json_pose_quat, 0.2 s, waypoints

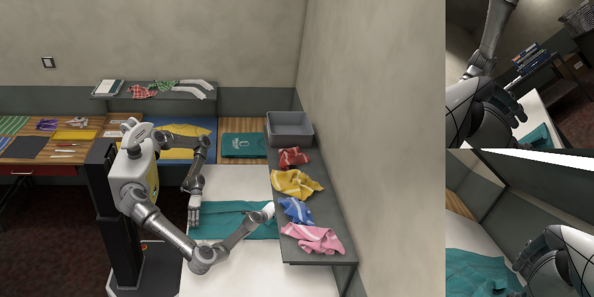R 763 -27 97, 40 38 -84, 60 58 55, 30, tips 15 28 134, 24 74 136, 6 74 135, -11 74 131. L 318 -71 56, 1 -52 -85, -1 85 -52, 30, tips 15 -28 134, 25 -74 135, 6 -74 135, -11 -74 131. Base. Camera 502 -1286 1485, -1 80 -61, 100 2 0
{"right": {"position": [0.763, -0.027, 0.097], "rotation": [0.113, 0.377, 0.881, 0.263], "gripper": 0.030, "thumb": [0.015, 0.028, 0.134], "index": [0.024, 0.074, 0.136], "middle": [0.006, 0.074, 0.135], "ring": [-0.011, 0.074, 0.131]}, "left": {"position": [0.318, -0.071, 0.056], "rotation": [0.002, -0.003, 0.963, -0.270], "gripper": 0.030, "thumb": [0.015, -0.028, 0.134], "index": [0.025, -0.074, 0.135], "middle": [0.006, -0.074, 0.135], "ring": [-0.011, -0.074, 0.131]}, "base": [0.000, 0.000, 0.000]}

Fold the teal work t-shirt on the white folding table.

{"right": {"position": [0.740, -0.065, 0.104], "rotation": [0.101, 0.384, 0.887, 0.235], "thumb": [0.015, 0.027, 0.134], "middle": [0.006, 0.073, 0.135], "ring": [-0.011, 0.075, 0.131]}, "left": {"position": [0.318, -0.069, 0.063], "rotation": [0.002, -0.003, 0.966, -0.258], "gripper": 0.031, "thumb": [0.015, -0.027, 0.134], "ring": [-0.011, -0.075, 0.131]}}
